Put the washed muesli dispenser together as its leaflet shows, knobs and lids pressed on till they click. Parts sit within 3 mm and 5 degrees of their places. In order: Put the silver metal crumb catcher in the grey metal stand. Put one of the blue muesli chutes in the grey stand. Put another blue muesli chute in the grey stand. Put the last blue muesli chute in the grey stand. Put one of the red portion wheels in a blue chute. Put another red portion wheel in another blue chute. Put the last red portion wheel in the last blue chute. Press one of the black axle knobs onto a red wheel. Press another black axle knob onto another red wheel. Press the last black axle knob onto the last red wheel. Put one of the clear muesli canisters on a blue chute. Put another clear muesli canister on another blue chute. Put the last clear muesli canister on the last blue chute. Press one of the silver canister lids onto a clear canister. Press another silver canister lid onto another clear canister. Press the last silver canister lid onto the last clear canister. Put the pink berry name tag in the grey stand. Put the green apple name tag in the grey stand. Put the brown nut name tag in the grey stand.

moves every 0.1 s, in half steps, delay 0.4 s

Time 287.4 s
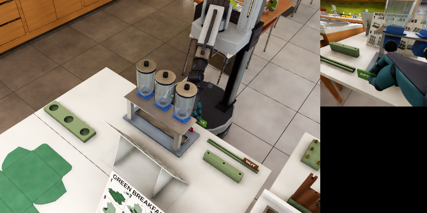C547 R569804511540583462438493422000t515539621i523555621m506554623r492529564l483531557e570759577

R410506569499500506500
R408504569499500506500
R406500568499502506500
R405496564499504508500
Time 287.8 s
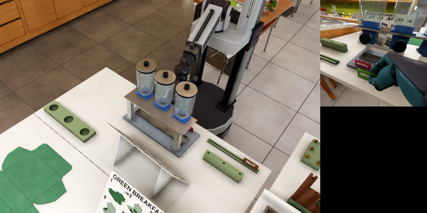C547 R550806527539584461439492421000t515539621i523555621m506554623r492529564l483531557e556760590

R401492554502504510500
R399490542502506512500
R410496520500506512500t501512495m499491495
R434508490
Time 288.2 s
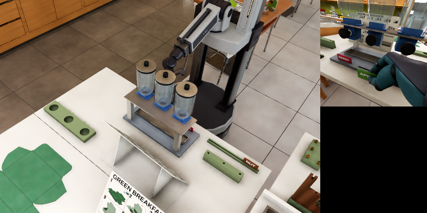C547 R531806541535585460439488421000t515539621i523555621m506554623r492529564l483531557e542761603

R462512478501502504500
R483508484
hold
hold
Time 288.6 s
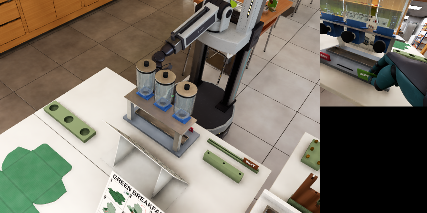C547 R509805550526587458438482424000t515539621i523555621m506554623r492529564l483531557e529760610

hold
hold
R500500498498496502500
R500500498495492505500
R500502498493492505500
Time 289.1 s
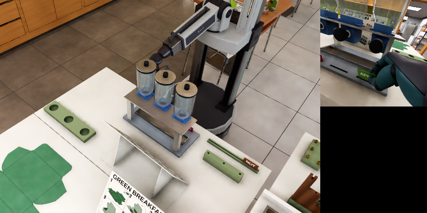C547 R506806547525588459438482424000t515539621i523555621m506553622r492529564l483531557e525762607

R499502496495492505500
R499504494497496507500
R499506492497498507500
R499510494499500506500
R500510498
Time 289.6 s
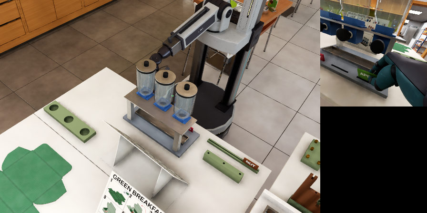C547 R506806547524587457441479422000t515539621i523555621m506553622r492529564l483531557e525763607

R502508500502500500500
R502506502504500497500
R500504500507500495500
R500502500509500494500
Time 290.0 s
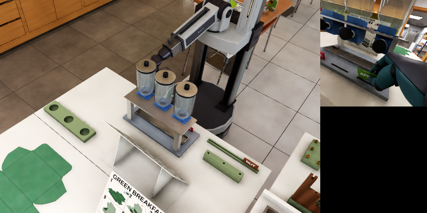C547 R506808546521587456444474421000t515539621i523555621m506553622r492529564l483531557e525764607

R497504494511500490500
R496504490510500488500
R496504488510500488500
R498504490506500489500
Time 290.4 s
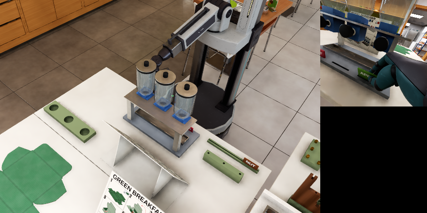C547 R506809546522588458444477421000t515539621i523555621m506553622r492529564l483531557e525765606

R495508495499500482500
R490512500492498477500t500512495i499494498m500493496
R488514502493498479500
R490512504494500485500
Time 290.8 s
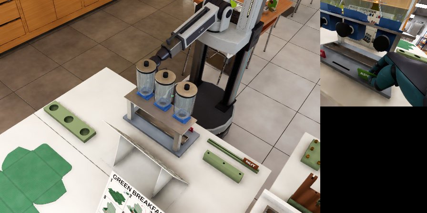C547 R506810545529589465442487419000t515539621i523555621m506553622r492529564l483531557e522763602

R494508501
R496502501
hold
hold
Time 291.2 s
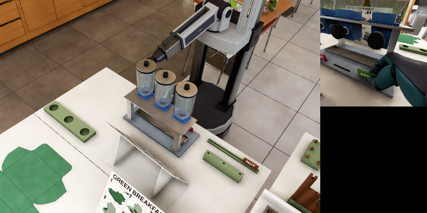C547 R505812544541583463442493419000t515539621i524555621m506554622r492529564l483531557e516766602

Rt500510497i499496499m500495498
Rt500503499i500499499m500498499
R498500500500500498500t500499500i500501500m500501500r500500499
Rr500500499
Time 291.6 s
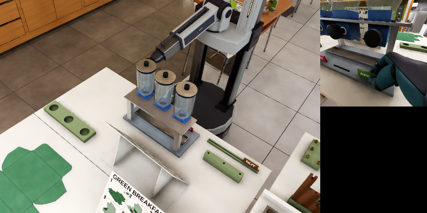C547 R505812545544581461441493419000t515539621i524555621m506554622r492529564l483531557e515767603

Rt500499500m500501500r499500500
R500498500i500501501r499500500
R500496498t500497500i500503501m500503500r500500499
R498494498500500502500t500494500i500506501m500508500r500500503l500500504
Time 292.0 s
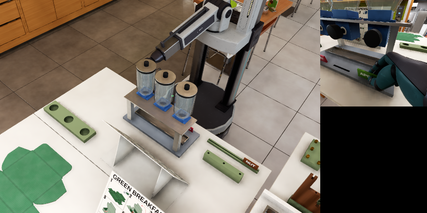C547 R505812545544581461441493419002t515538622i524556621m507554622r492529564l483531557e515767603

R498486500495500505500r500501507l500500505
R500478502489500510500i500504500m500505500r499501505l499501509
R501472504484500513500i500502500m500502500r499500503l500500505
R500472502484500513500i500502500m500501500r500501503l500500503
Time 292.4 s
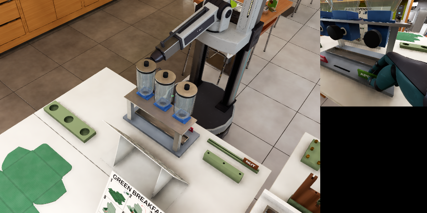C547 R505812545544581461441493419005t515537622i524557622m507556623r492529565l483531557e515767603

R500482502489500508500r500501503l500501502
R500494500r500501503l500501502
Rr500501503l500501502
Rr500501503l500501503
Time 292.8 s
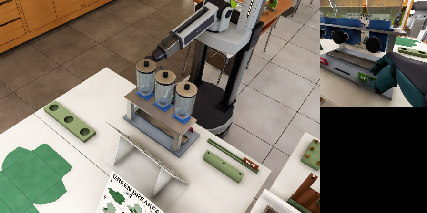C547 R505807545539581456442484420018t515531622i524563623m507564623r492529572l482531564e517765605

Rl500500505
hold
R505496507t500498500i500502500m500502500l500500502
R518488523
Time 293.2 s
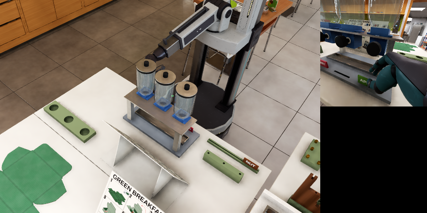C547 R505805545536580452443478421019t515531622i524564623m507564623r492531576l482532567e518765607

R541488528i500501500
R570498517501498496500
R590508494503496493500
R599512470505494493500
R596510452505496495500
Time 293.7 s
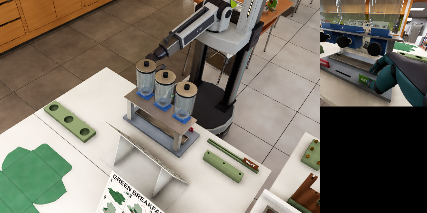C547 R507804547536580452442478421022t515529622i524566623m507566623r492531578l482532570e520764609

R596506442505498495500
R591500437503498495500
R589496433503500495500
R586492432
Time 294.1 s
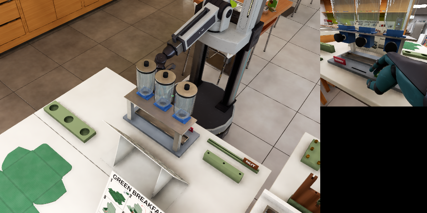C547 R524805546539580454443482420022t515529622i524566623m507566623r492531578l482532570e534763609

R586490430504500497500
R584488428504502497500
R581486424
R581486424502502498500
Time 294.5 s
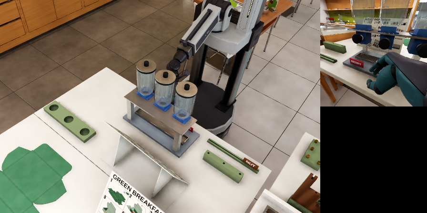C547 R542805535542580457444485418022t515529622i524566623m507566623r492531578l482532570e549763598

R581488422504502497500
R578488421
R576490421502502498500
R576492419504502497500
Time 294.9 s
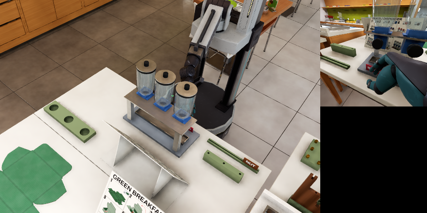C547 R562803518542581459443489419022t515529622i524566623m507566623r492531578l482532570e563760585

R576496417504502497500
R574498419502502498500
R574498419502502498500
R574500417504502497500
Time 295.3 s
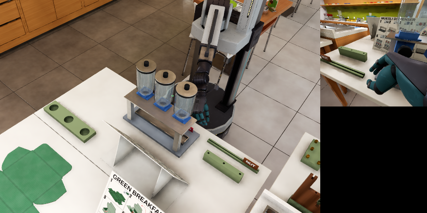C547 R577801504543581460442491419022t515529622i524566623m507566623r492531578l482532570e577758569

R574502415504502497500
R574502417504502497500
R574502417502502498500
R572502420502504500500
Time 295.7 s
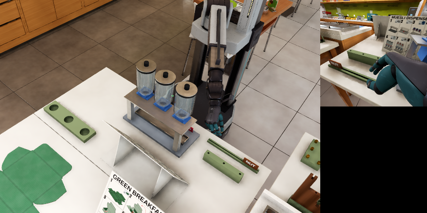C547 R596800484543582462440494420022t515529622i524566623m507566623r492531578l482532570e591757552

R574502417504504499500
R565506427
R548514448502502498500
R527514469
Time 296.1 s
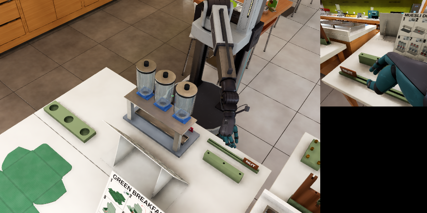C547 R612801467544582464439497421022t515529622i524566623m507566623r492531578l482532570e604757533

R510508488500502500500
hold
hold
hold
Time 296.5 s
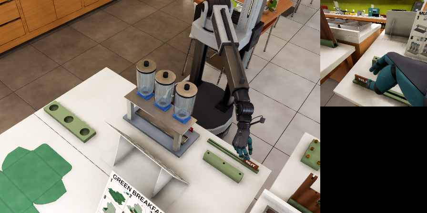C547 R625802453544583465438499422022t515529622i524566623m507566623r492531578l482532570e617758518

R498516500t500503500i500497500m500497500
R498532498t500505500i500496500m500496500
R498540498i500496500m500496500
R498536498t500504500i500496499m500495500
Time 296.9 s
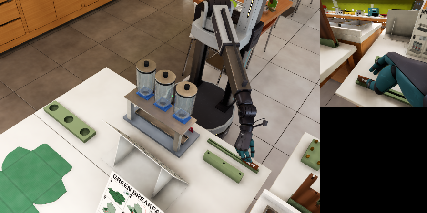C547 R628804450543583464437500422022t515529622i524566623m507566623r492531578l482532570e619759516

R498522500t500504500i500495499m500495500
R498508500i500497499m500495500
Rt500504500i500499500m500495500
Rt500504500m500495500
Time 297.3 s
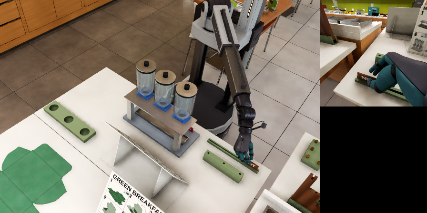C547 R628808450543583464437500422016t515532622i524563623m507563623r492531578l482532570e619764516

Rt500504500m500495500
Rt500499500i500498500m499500500
Ri500495499
hold
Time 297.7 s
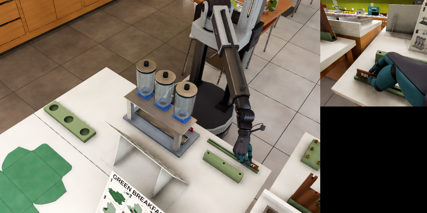C547 R628813450543583464437500422006t515536622i524558622m507557623r492531578l482532570e619767516

Ri500495499
Rt501508498i499499500m500496499l501500500
Rt501514495i499497499m500493497r500499496l501499497
Rt502517493i498495498m500492496l502499496
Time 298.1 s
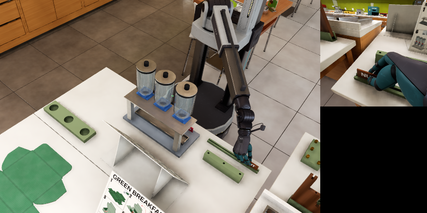C547 R628813450543583464437500422004t515537622i524557622m506556623r492531578l482532570e619767516

Ri498493498r500499496
Rm499492496r500499496l502500496
R498494500t501514494r500499496l501499496
R496478503r500499496l501499496
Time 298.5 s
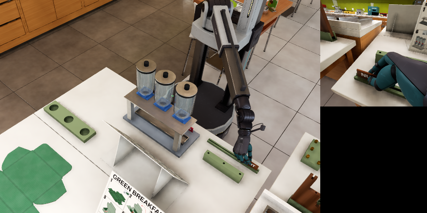C547 R628813450543583464437500422002t515538622i524555621m506554623r492531577l482532569e619767516

R493460507500500502500r500499496l501499496
R471460531r500499496
R446468557499502504500r500499496l501500498
R428476572497502505500r500499496l500501498
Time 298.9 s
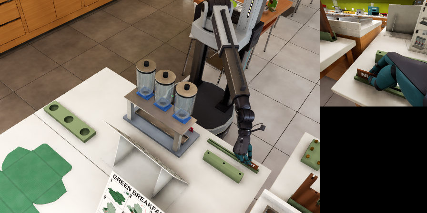C547 R628812450543583464437500422000t515539622i523555621m506554623r492530572l483531564e619767516

R425484577497500505500
R422492579499500504500
R421494577499500504500r499500497l500501499
R422496579499500504500
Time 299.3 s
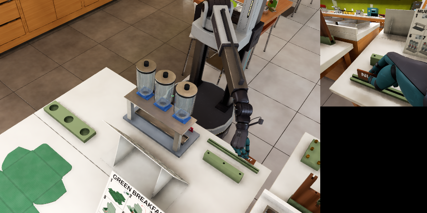C547 R624806454542583464437499423000t515539622i523554621m506554623r492529569l484530560e615760522

R421500577501500504500
R420502580501500504500
R422504579499500504500
R422504579499500504500
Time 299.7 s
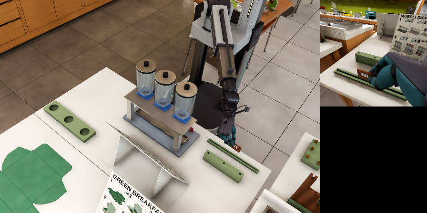C547 R606803473539584462436494423000t515539622i523554621m506554623r492528565l483531557e602758539

R421506577499500506500
R421508577
R419506578501502504500
R419504576499502504500
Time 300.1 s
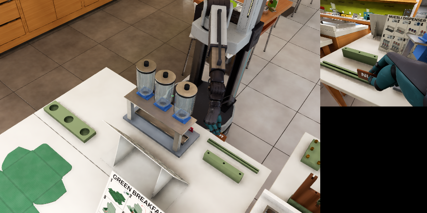C547 R590803489536585461437492423000t515539622i523554621m505554623r492528564l483531556e589758556

R419506574499500506500
R416506572
R413502567501500504500
R409500563499500506500
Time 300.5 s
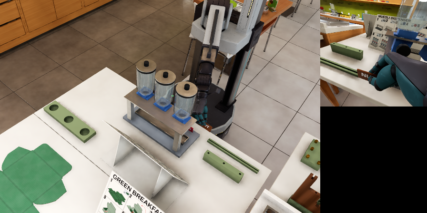C547 R573804506533586460437489424000t515539622i523554621m506554623r492528564l483531556e577759572

R406498558499500506500
R402498546501500506500
R402500532501500506500
R424506506
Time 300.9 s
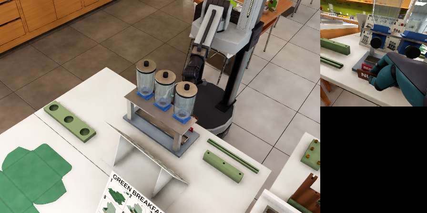C547 R556805521530586459437486424000t515539622i523554621m505554623r492528564l483531556e564760586

R449512484
R474510480500502502500t500514495r500501498
hold
hold
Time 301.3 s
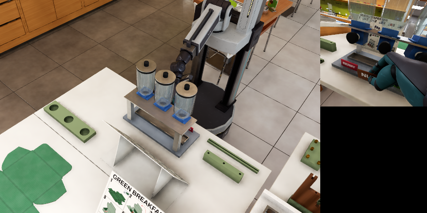C547 R536804531527587459438483424000t515539622i523554621m506554623r492528564l483531556e550760594

hold
R498500500
hold
R497504494499500504500
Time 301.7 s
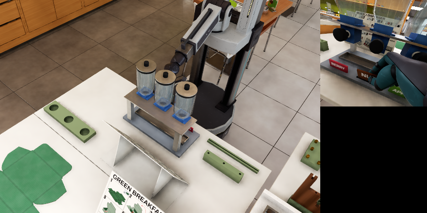C547 R529806528525588459438482424000t514539622i523554621m505554623r492528564l483531556e544761591

R498510488497500509500
R500512490
R501512496501500504500
R502508500502500500500
R502506502504500497500
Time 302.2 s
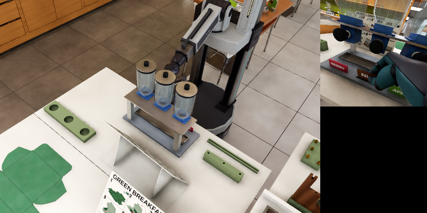C547 R529806528524588458438481424000t514539622i523554621m505554623r492529564l483531556e544762591

R500504502505500495500
R498502500507500495500t501515494i500495499
R497504494511500492500
R496506490512500488500
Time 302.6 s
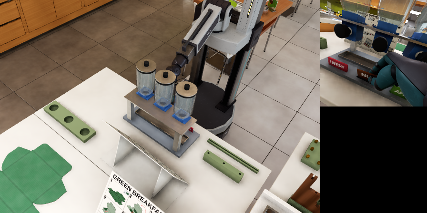C547 R529809526521588458438479424000t514539622i523554621m505554623r492529564l483531556e546764590

R496504488510500488500
R496502490504500487500
R495506495497498482500
R490512500492498477500
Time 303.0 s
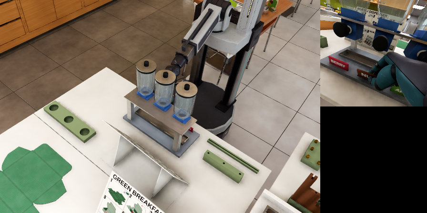C547 R530809527525589463438486423000t514538622i524554621m505554623r492529564l483531556e544762588

R488514502493498479500
R490512502494500485500
R492508503497500492500
hold
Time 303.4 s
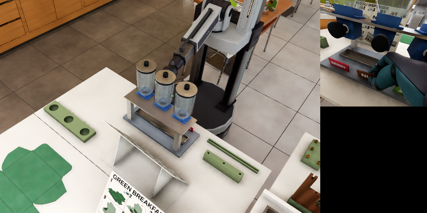C547 R529810525535588466437495423000t514539622i524553621m505554623r492529564l483531556e540762585

R498500500
hold
Rt502512495i499497499m500494497r500500499
Rt500504499i500499500m500498499r500500499
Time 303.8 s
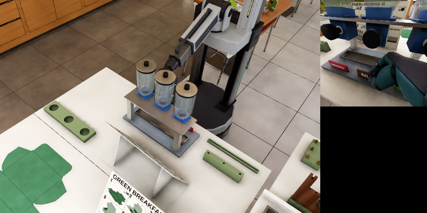C547 R528812525544582463437499422000t514538622i524554621m505554623r492529564l483531556e535766586

Rt500499500i500501500m500501500r499500500l499500500
Rr499500500l499500500
Rt500499500m500501500r500500499l501500500
Ri500501501m500501500r501500500l501500500
R498498500t500498500i500503501m500503500r500500501l501500501
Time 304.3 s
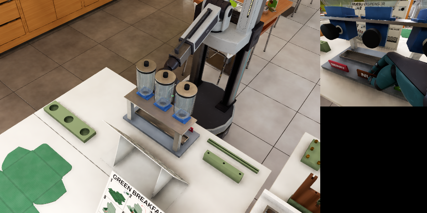C547 R528812525544582463437499422001t515538622i524554621m506554623r492529564l483531556e535766586

R498496500t500494499i500508502m500507500r500500503l501499504
R500492500t500493499i500509501m500508500r499501509l501499507
R500486500494500503500t500496500i500506501l500500506
R500478502487500508500l500501508
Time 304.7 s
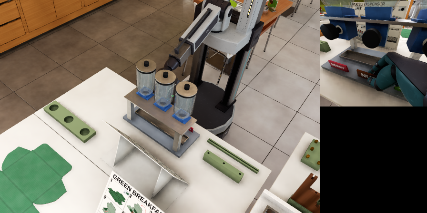C547 R528812525544582463437499422005t515536623i524556621m506556623r492529564l482531556e535766586

R498472502484500513500m501501500r500501503l500501506
R500472502484502515500r500501503l500501505
R500482502489502510500r500501503l500502504
Rr500501502l500501502
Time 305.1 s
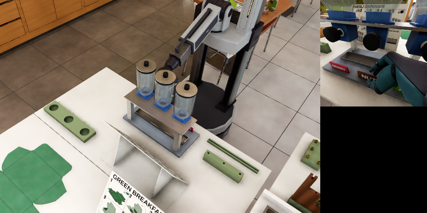C547 R528811525544582462437497422019t514530622i524564623m506564623r492529572l483530562e535765587

Rl500501502
Rl500500502
R498500502t501499500i500501500m500501500
R508494511t501496500i500505500m500505500
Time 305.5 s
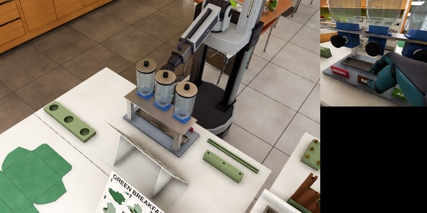C547 R528805526536581454438484424020t514530622i524565623m507565623r491531577l482532568e539763590

R520490523t500492500i500508500m500508500
R533490539t500490500i500510500m500510500
R540494550t500491500i500508500m500508500
R536496547500498498500
R526498534
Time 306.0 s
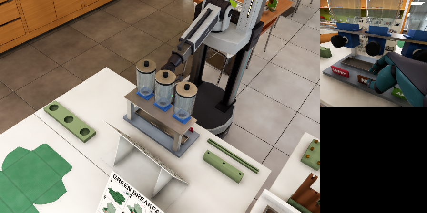C547 R529805526536581453437484424023t515529622i524566623m507566623r491531578l482532570e539763592

R513500518
hold
hold
hold
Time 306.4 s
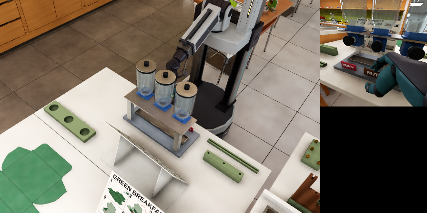C547 R536803536536581453438483424044t515518622i524577623m507577623r492531578l482532570e547761601

R518502483505504503500
R537504466511510504500
R555498449517516507500
R563486435520520511500
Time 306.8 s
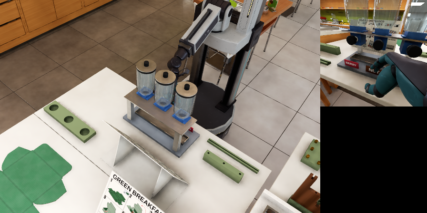C547 R538803538537580453438484423045t515518622i524577623m507577623r491531578l482532570e548761603

R555468437519524515500
R536448446513528518500
R512432464507532521500
R495424481503534522500
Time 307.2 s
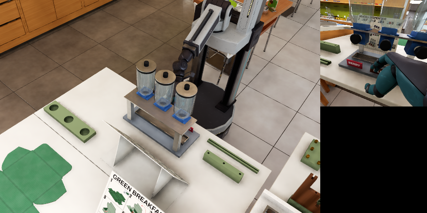C547 R543804534533584456435486425045t515517622i524577623m507577623r492531578l482532570e557759596

R480426499500536522500
R471428509498536523500
R466434516498534523500
R463442522498532523500
